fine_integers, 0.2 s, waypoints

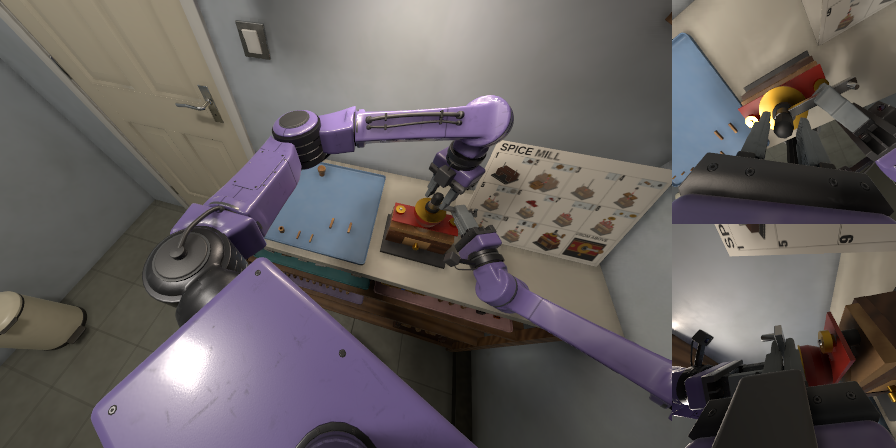R 573 14 179, 67 74 0, 0 1 -100, 7. L 548 75 213, 0 0 -100, -28 -96 0, 38. Base. Head 40 58. Camera 103 44 662, 41 34 -85, 64 -77 0
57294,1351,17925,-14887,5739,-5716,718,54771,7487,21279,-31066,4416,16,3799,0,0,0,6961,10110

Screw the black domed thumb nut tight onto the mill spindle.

57225,1343,17895,-14933,5757,-5699,0,54764,7484,21299,-30961,-5131,35,3798,2,-1,6,6959,10109
